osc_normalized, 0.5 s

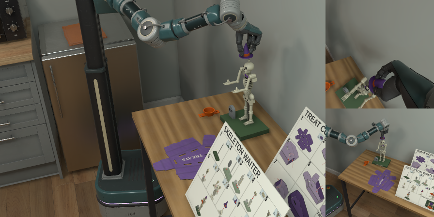R 581 -482 1153, -2 2 -100, 77 64 0, 20, tips 15 27 124, 24 61 126, 6 62 125, -10 43 56, -22 42 51. Base. Camera 355 -2112 1903, -6 86 -51, 100 2 -8

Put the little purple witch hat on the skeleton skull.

[0.059, 0.008, -0.075, -0.009, 0.006, -0.038, 0.89, 0.000, 0.000, 0.000, 0.000, 0.000, 0.000, 0.000, 0.000, 0.000, 0.000, 0.000, 0.000, 0.000, 0.000, 0.000, 0.000, 0.000, 0.000]
